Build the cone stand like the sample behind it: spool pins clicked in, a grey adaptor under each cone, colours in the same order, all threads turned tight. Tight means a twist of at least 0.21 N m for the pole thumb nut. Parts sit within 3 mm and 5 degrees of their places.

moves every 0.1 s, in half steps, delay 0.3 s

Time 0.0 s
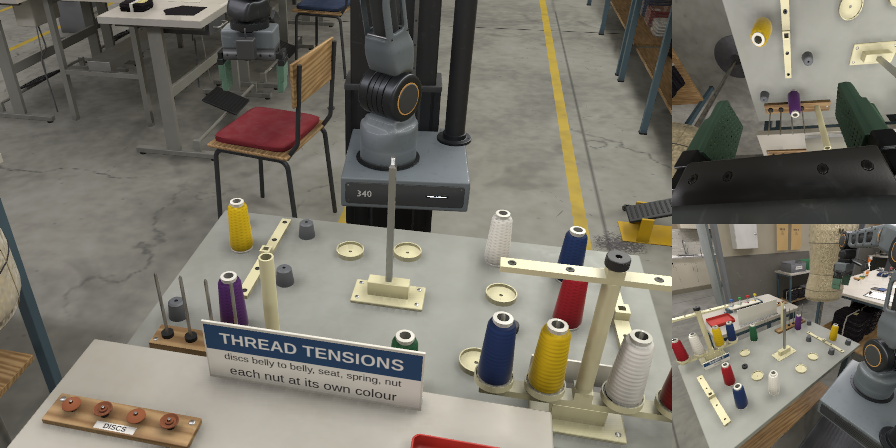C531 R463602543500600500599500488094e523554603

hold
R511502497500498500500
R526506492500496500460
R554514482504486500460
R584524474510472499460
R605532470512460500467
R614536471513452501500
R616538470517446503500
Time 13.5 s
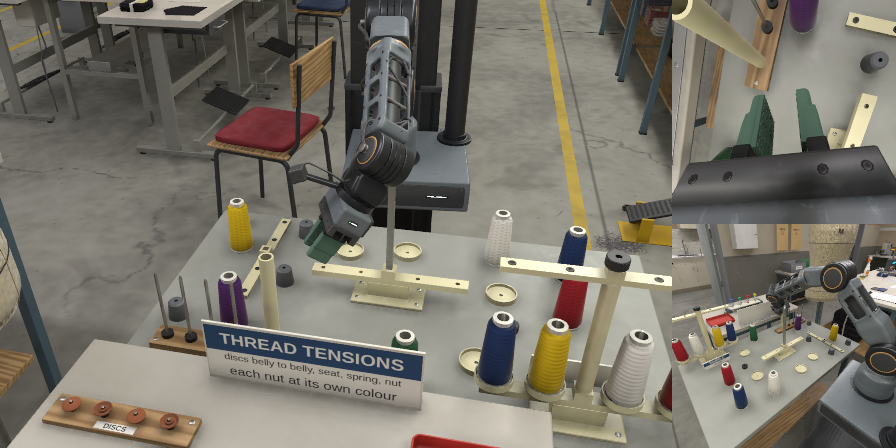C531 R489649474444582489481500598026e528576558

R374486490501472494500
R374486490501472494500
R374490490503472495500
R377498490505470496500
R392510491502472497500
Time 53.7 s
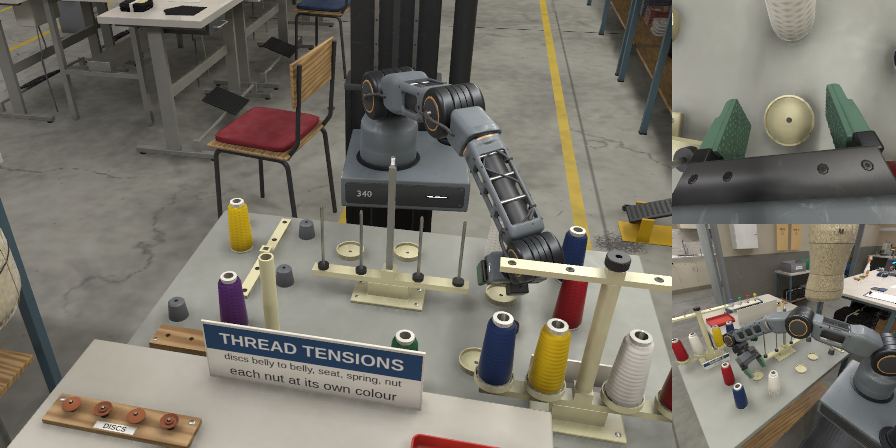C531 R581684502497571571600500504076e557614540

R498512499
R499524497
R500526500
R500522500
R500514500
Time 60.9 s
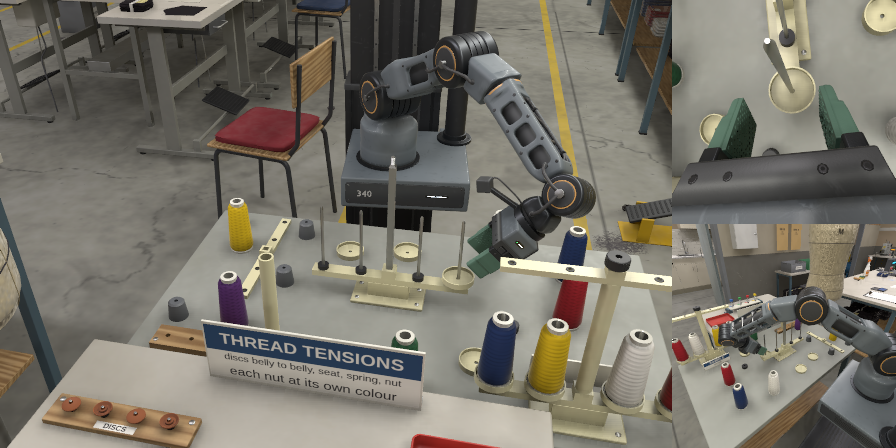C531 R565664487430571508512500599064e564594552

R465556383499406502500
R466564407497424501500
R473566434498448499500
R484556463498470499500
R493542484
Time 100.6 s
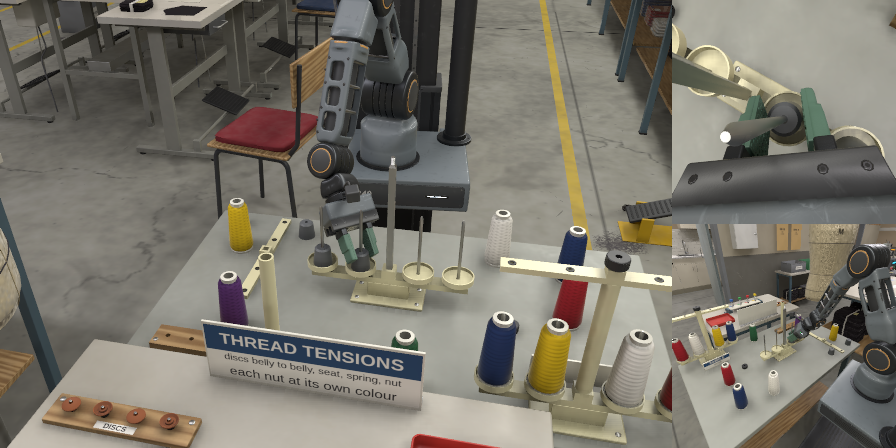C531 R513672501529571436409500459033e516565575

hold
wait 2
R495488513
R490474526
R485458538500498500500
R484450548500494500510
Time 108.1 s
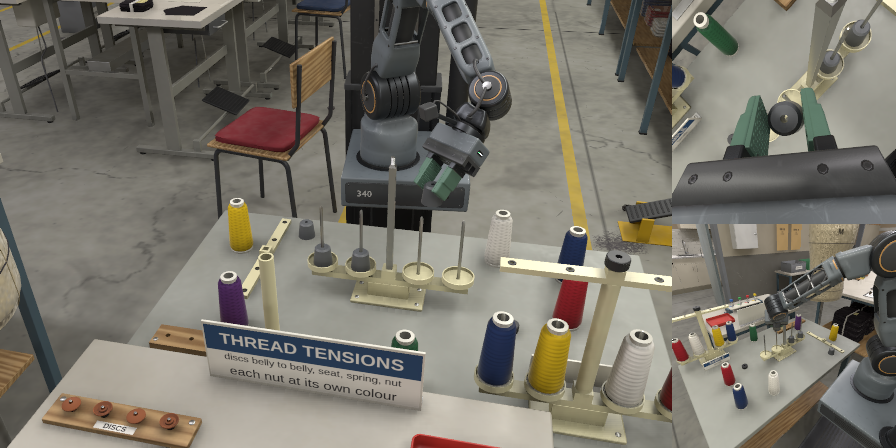C531 R543637500446571455436500577033e542557589

hold
R491500492
R481500485
R475504479
R476510482
R485516489
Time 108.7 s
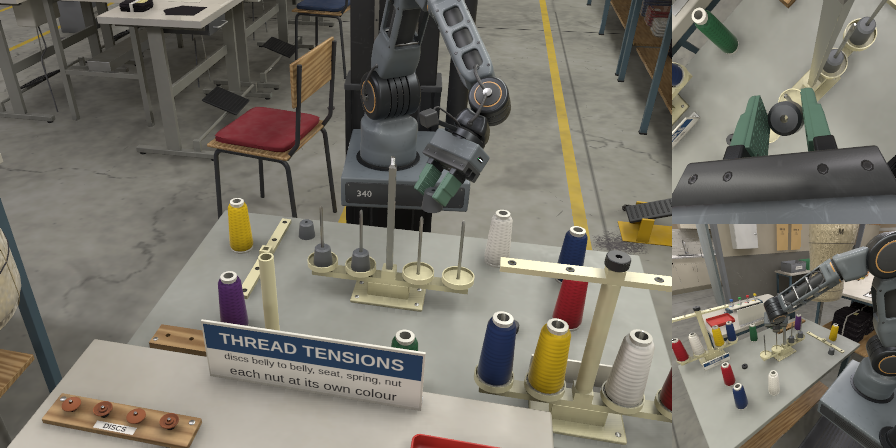C531 R541638498446571456436500577033e542558588

R495522497
R500534500
R500546500
R500564500
R500578500
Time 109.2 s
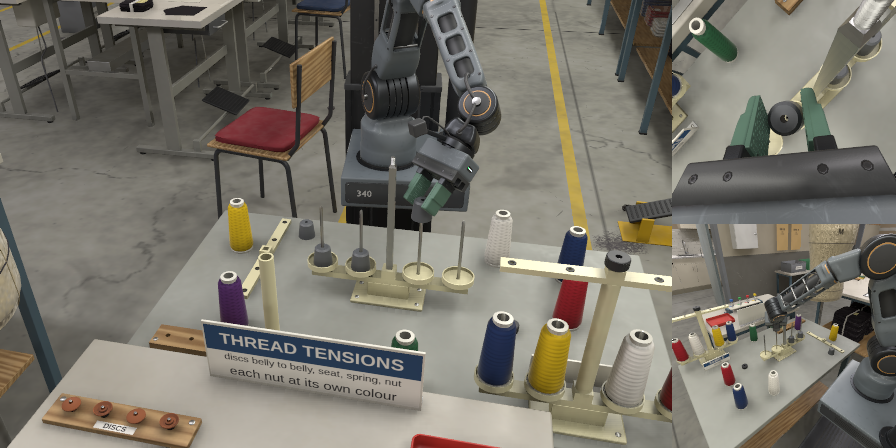C531 R538642495446571456436500577033e542559584

R500584500
R500580500
R500568500
R500552500
R500534500
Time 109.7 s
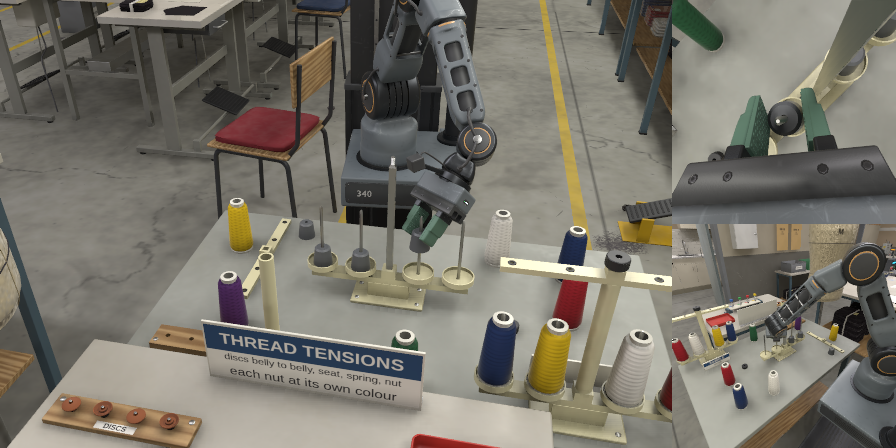C531 R537661495445571456437499577033e546566573

R500518500498500499511
R500506500
hold
hold
hold
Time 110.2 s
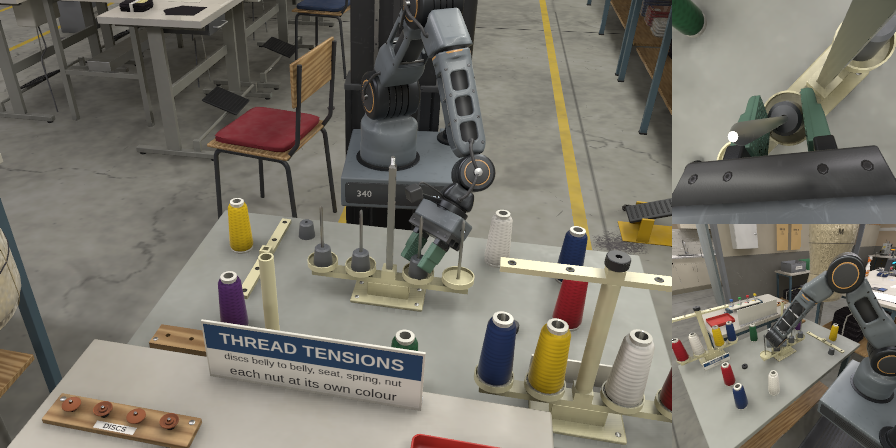C531 R537672495446571455437500577033e548569568

hold
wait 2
R509488508
R518474517
R525460526
R527454534500502500510
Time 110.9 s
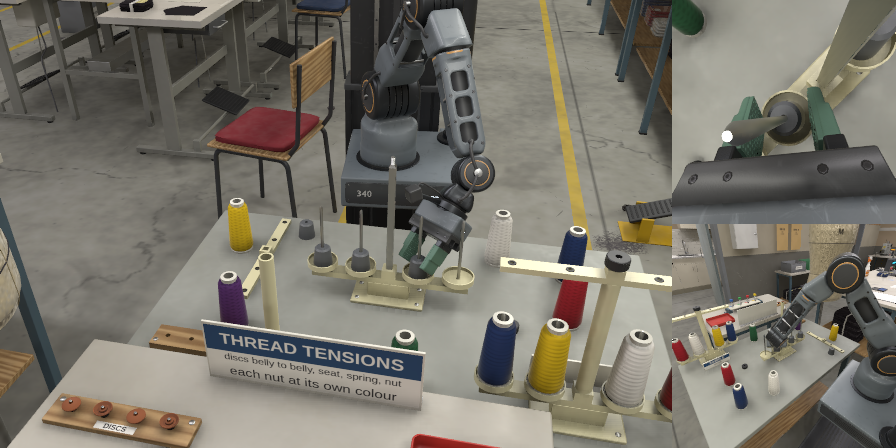C531 R538672495446571455437500577044e548569568

R512456551502510501500
R492466571503520499500
R462480591501534498500
R437494602500546500500
R415506601500554500500
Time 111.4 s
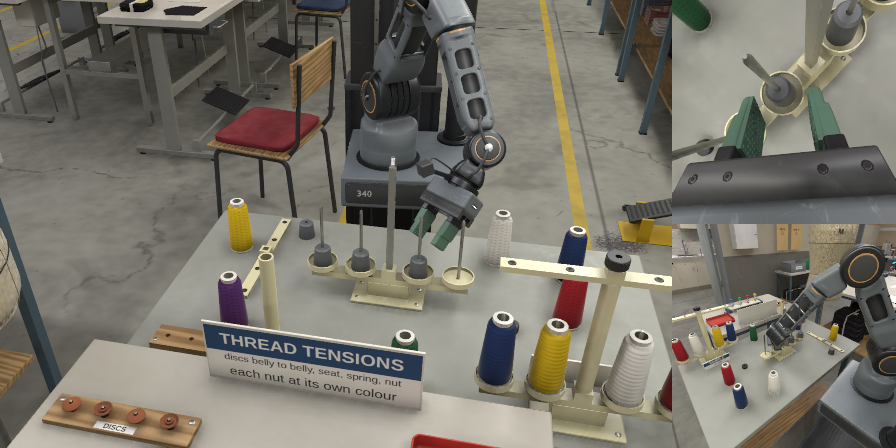C531 R542661506443571458440500580050e547562580

R403512592500558500500
R394514585502562501500
R393518579502562501500
R390522575502562501500
R392524572500562500500
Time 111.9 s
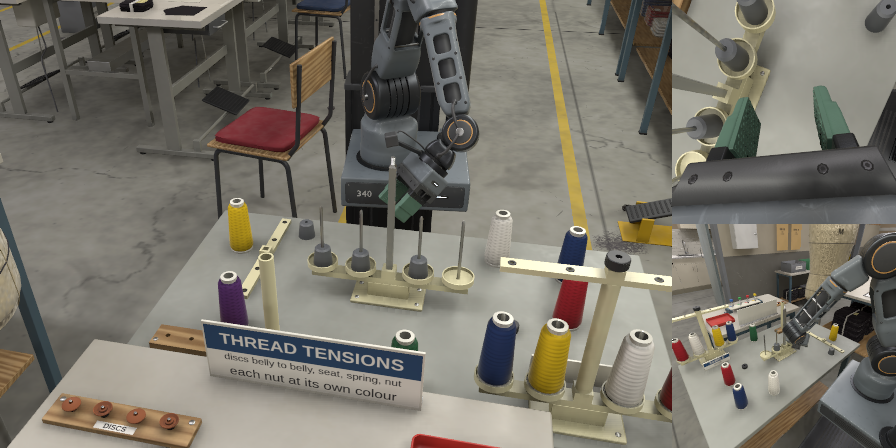C531 R523661531432572486481501598054e540558587

R392528567500562500500
R396532565501560503500
R412542553501550503500
R433550540502538501500
R459546523500522500500
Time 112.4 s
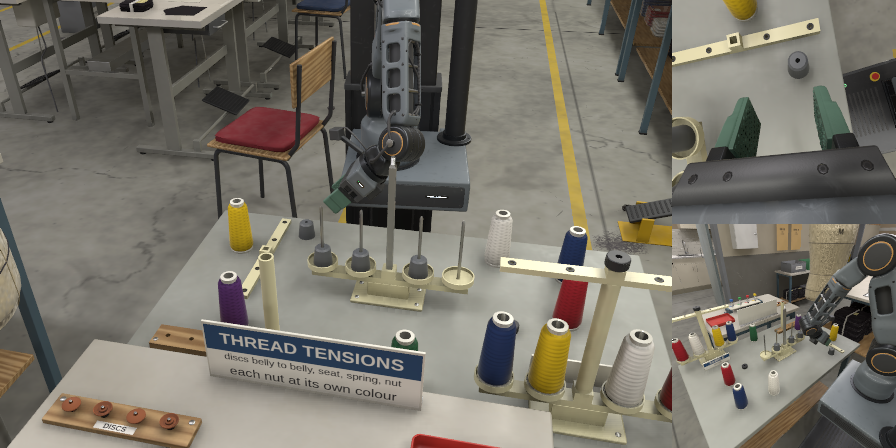C531 R494667550435572526537500593054e529560581

R482536511499510502500
R496520502
R498506499
hold
hold
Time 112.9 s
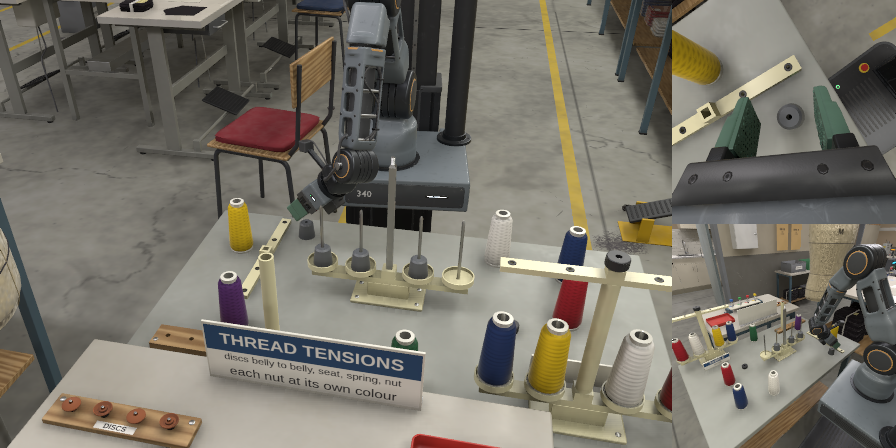C531 R482678557443571541558500581054e521566572

R500510500
R500522500
R500534500
R500542500
R500536500
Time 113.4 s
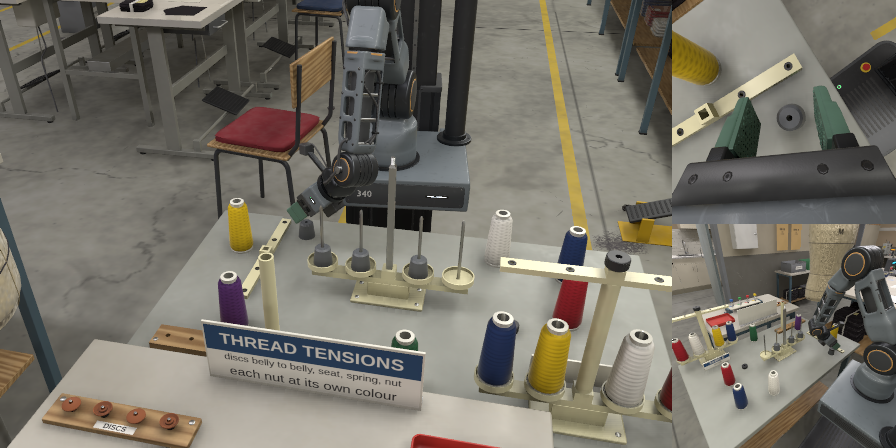C531 R482679557443571541558500581054e520567570

R500524500
hold
hold
R500500500
R500500500501500498477
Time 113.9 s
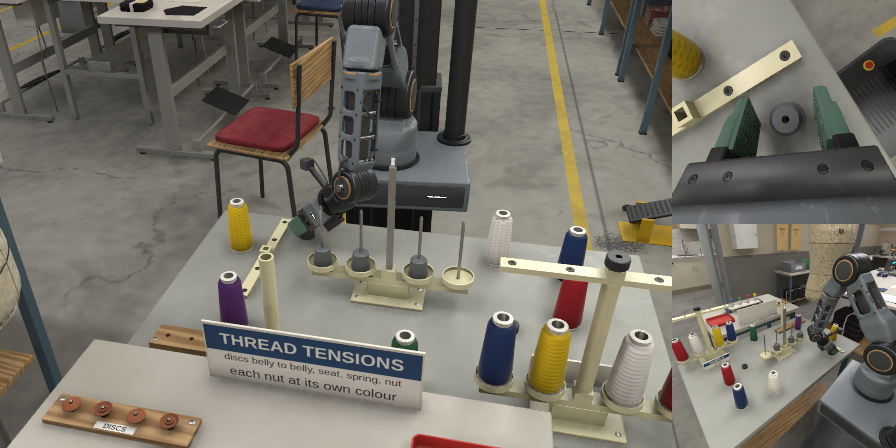C531 R482688557443571541558500581054e518572564

hold
hold
hold
hold
hold
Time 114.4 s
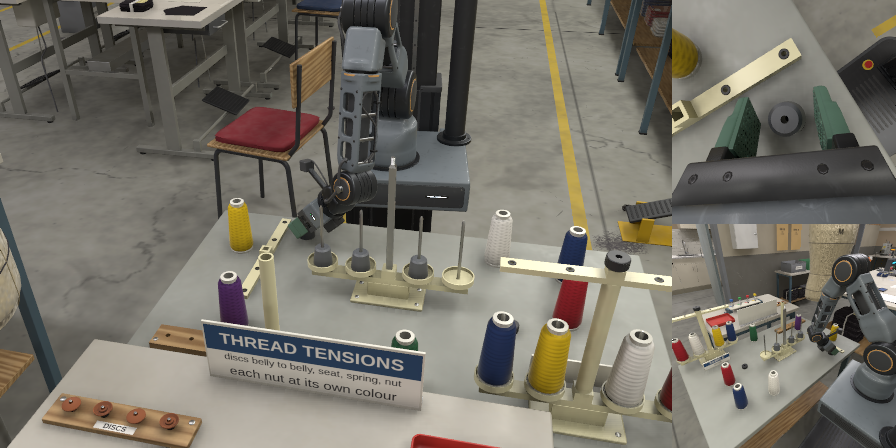C531 R482688557443571541558499581048e518572564

R500500500500500500496
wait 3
R500482500
R504462498
R521438484500494500500
R539424467500488500500
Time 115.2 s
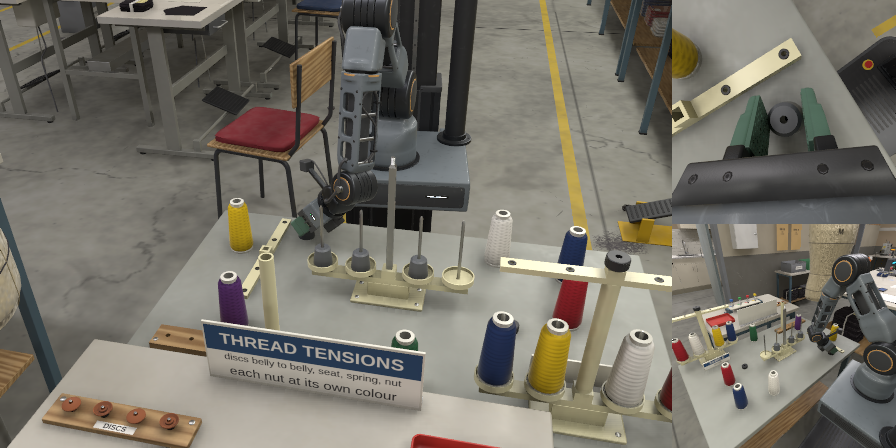C531 R482686557443571541558499581033e518571565

R563422451500482500500
R577426438500478500500
R584432430502476501500
R587436428500474500500
R588440426500474500500
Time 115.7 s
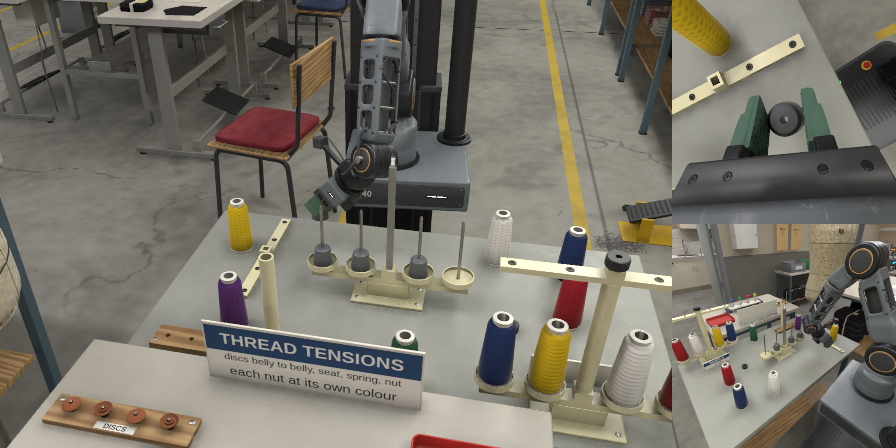C531 R494668547438571533547500588033e529561578

R589442424500474500500
R589446424500474500500
R591446425500474500500
R594446425500474500500
R592450424500474500500
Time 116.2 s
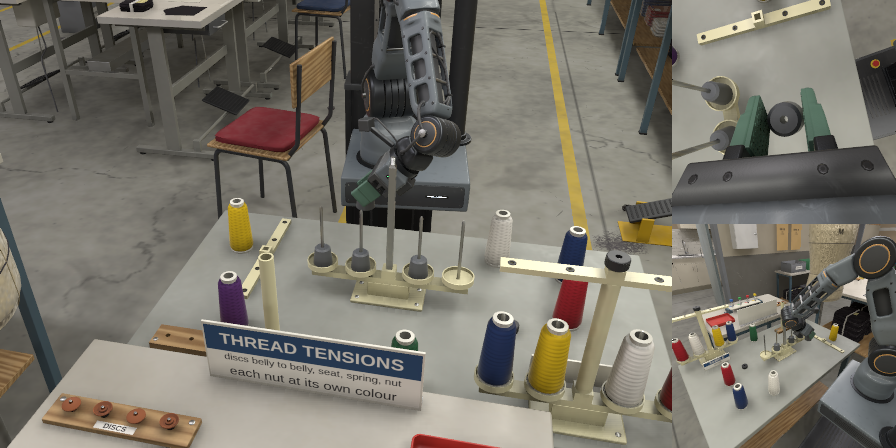C531 R518651528432571517525500597033e539560582

R593452422500474500500
R593454422500472500500
R592460424500472500500
R588468426500474500500
R575488437500480500500
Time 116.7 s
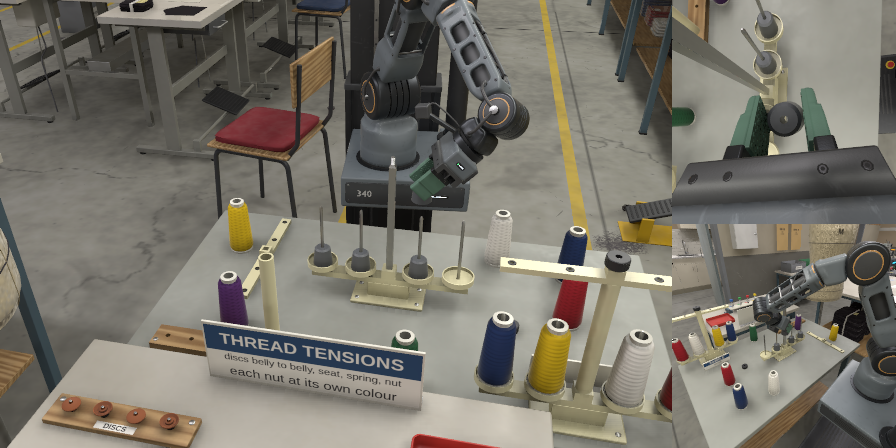C531 R543637507430571501500499600033e548564577

R556508454498484499500
R529524473
R511528488500496500500
R502520497
hold
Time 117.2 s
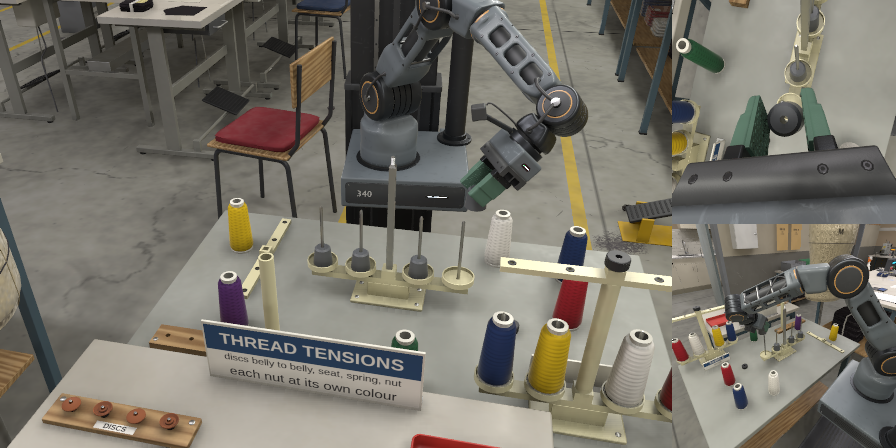C531 R561635494431571489484500599033e557571569

hold
hold
R488500498
R477502496
R469504494
R471508495
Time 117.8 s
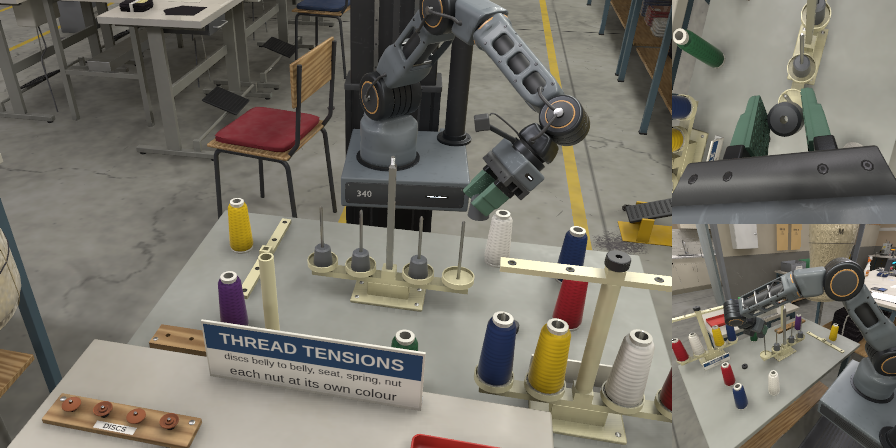C531 R561638493431571489483499599033e557572568

R481516496
R494524499
R500536500
R500548500
R500564500
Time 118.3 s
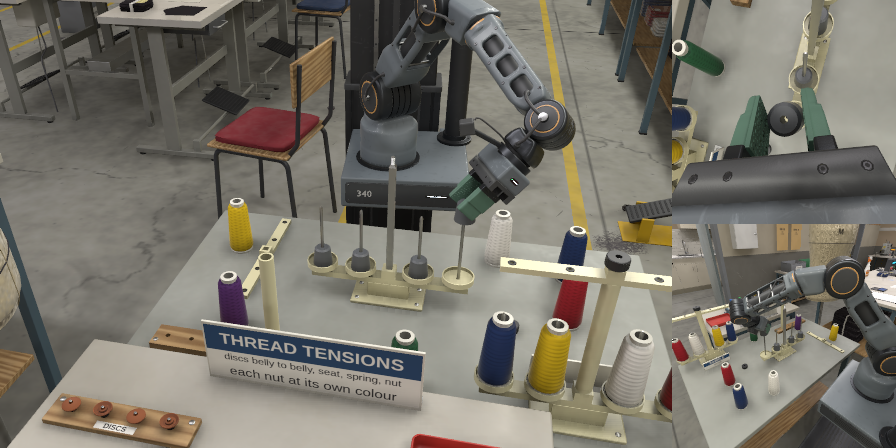C531 R555640492431571489483499599033e555571568

R502576501
R502582501
R500580500
R500568500
R500554500498500499500
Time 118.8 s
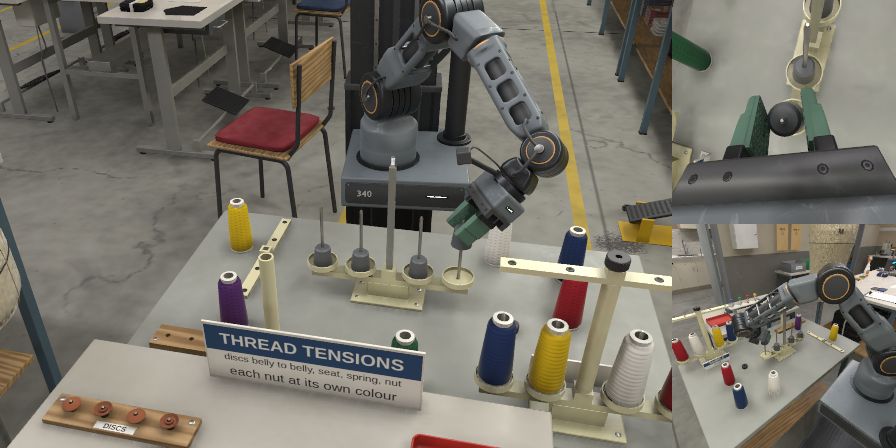C531 R555657492431571489484499599033e558578562

R500534500
R500518500500500500510
R500506500
hold
hold
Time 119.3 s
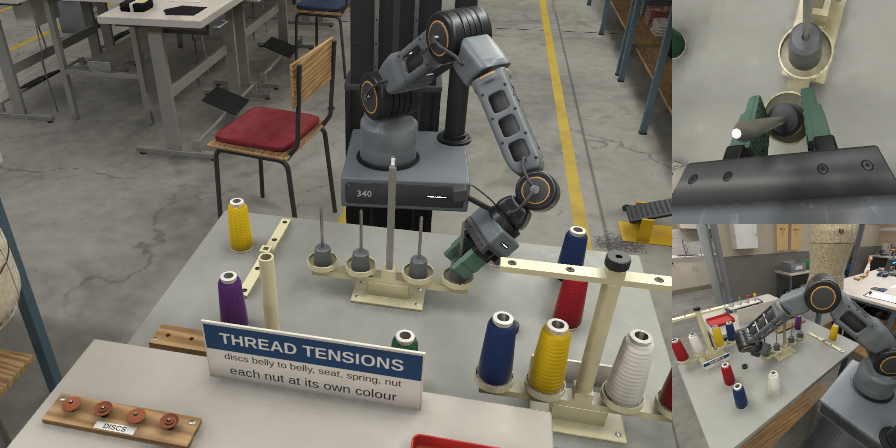C531 R555672492431571489484500599033e560583558

hold
hold
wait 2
R512488502
R525474505
R538456506500498500500
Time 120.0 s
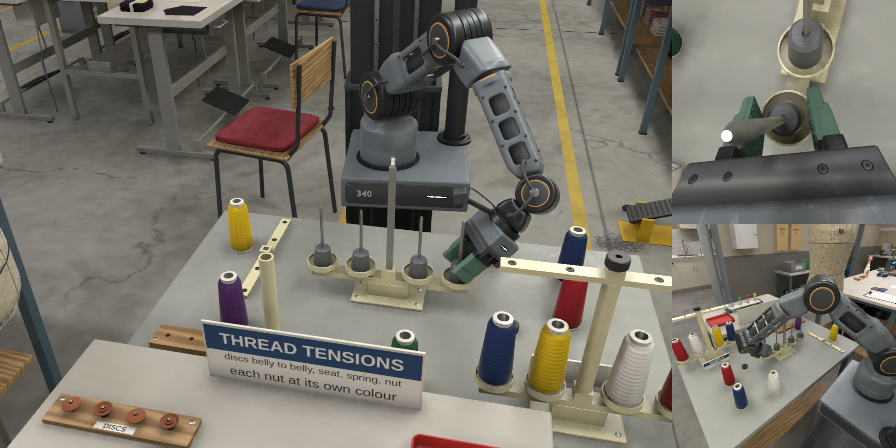C531 R555672492431571489484500599043e560583557

R549442503500496500518
R568436490500488500500
R589436477500476500500
R606446464500466500500
R614460454500458500500
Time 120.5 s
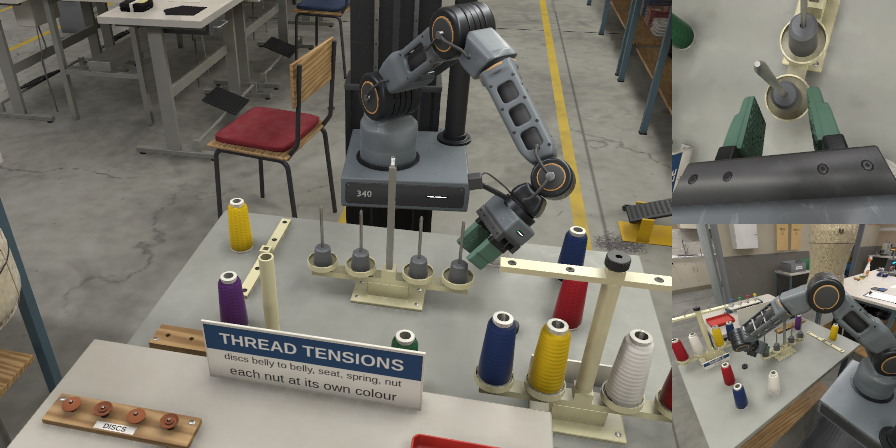C531 R564661493431571487481500598043e563580562

R614476450500456500500
R606488452500458500500
R585510461500466500500
R560530472498474499500
R532540484498486499500
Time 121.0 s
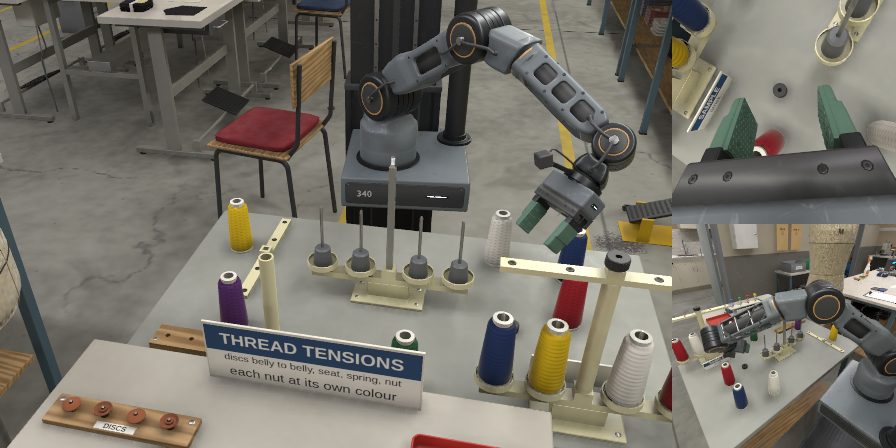C531 R593650482439571465449499586061e574588562

R511536493
R501522498500498500500
hold
hold
hold
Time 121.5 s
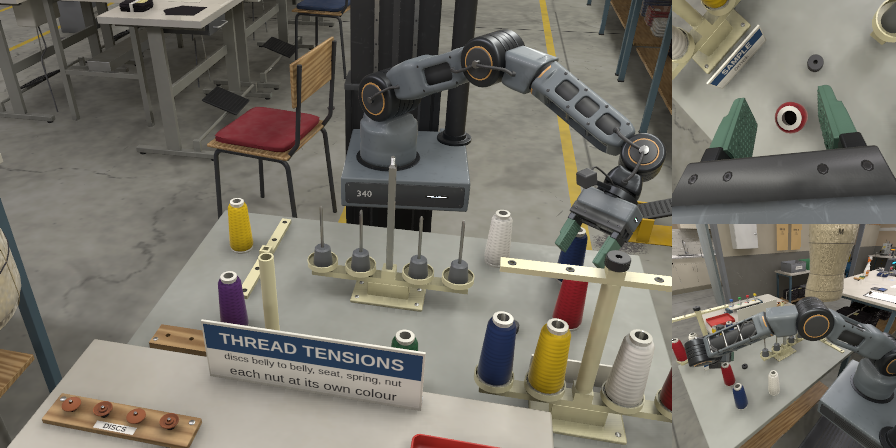C531 R605657477446571456437500577061e579596560

R500512500
R500526500
R498542499
R498552499
R500544500
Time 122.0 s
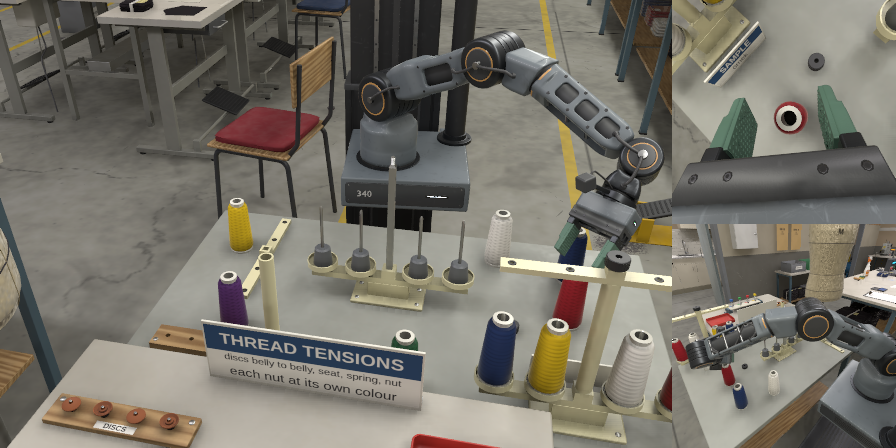C531 R605659477446571455436500577061e579596560

R500528500
R500512500
hold
hold
R500500500500500500477
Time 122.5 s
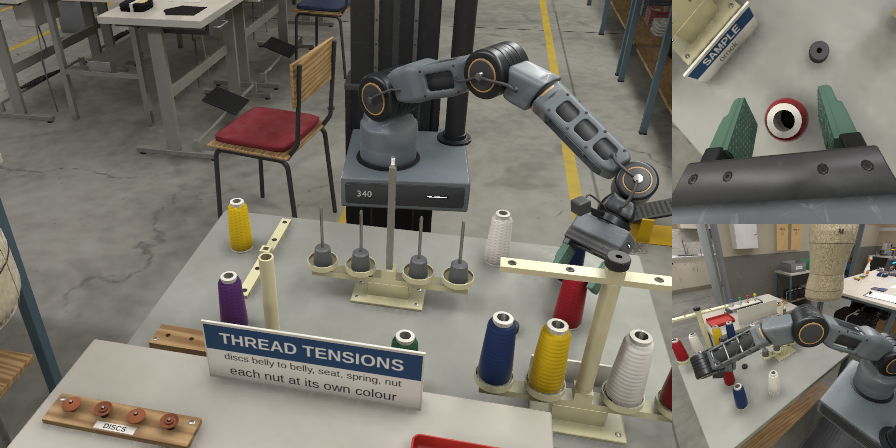C531 R604669477446571455436500577061e580601559

hold
hold
hold
hold
hold
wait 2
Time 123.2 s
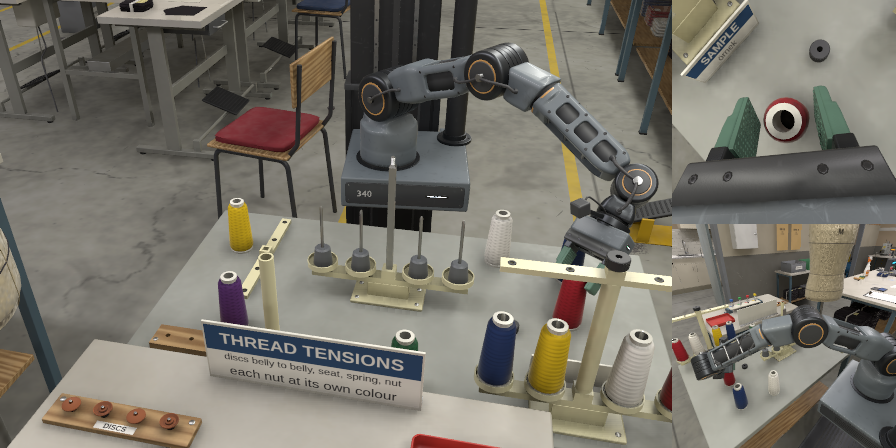C531 R604670477446571455436500577045e580601558

R500500500500500500496
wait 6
R500480500
R496458502
R478424506
R459400511
R437392517
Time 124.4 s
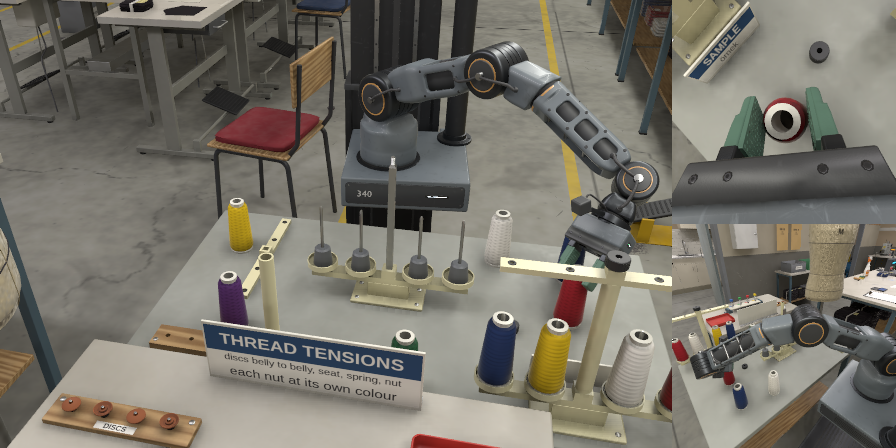C531 R604666477446571455436500577042e579598559

R423396523
R413402524
R409404526
R406408527
R404412526
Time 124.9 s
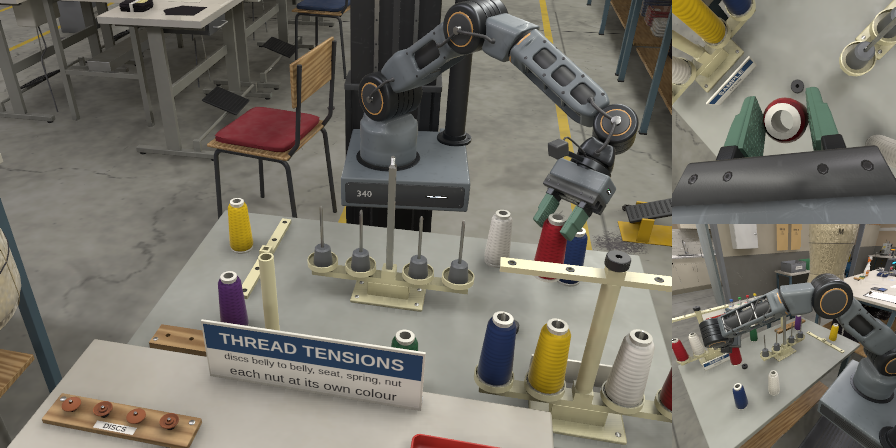C531 R587639482446571455436500577042e566576569

R404420526
R412434526
R429464519
R449494512
R471516506
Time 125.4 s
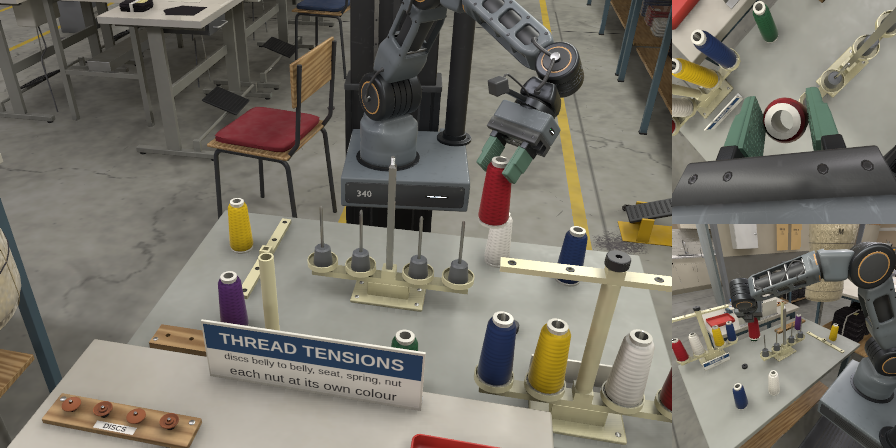C531 R565618488446571455436500577042e552563581

R489526503
R499520502
hold
hold
hold
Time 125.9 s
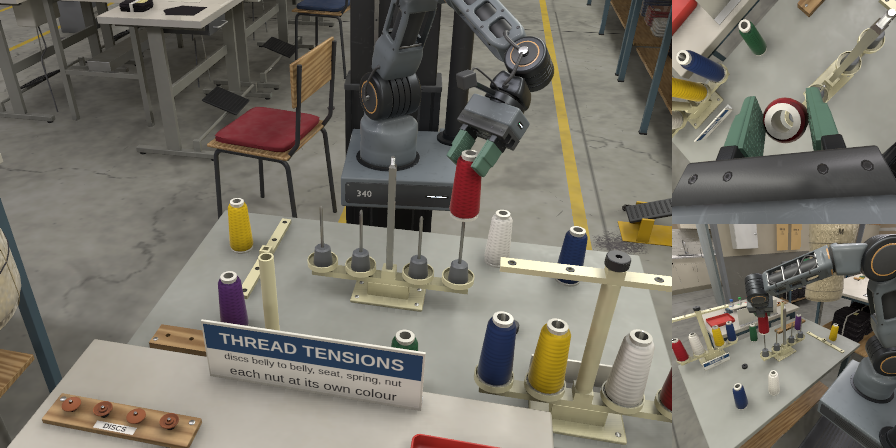C531 R555620491446571455436500577042e546559586

R500506500
R498514499
R498524499
R500532500
R502548501
R502564501
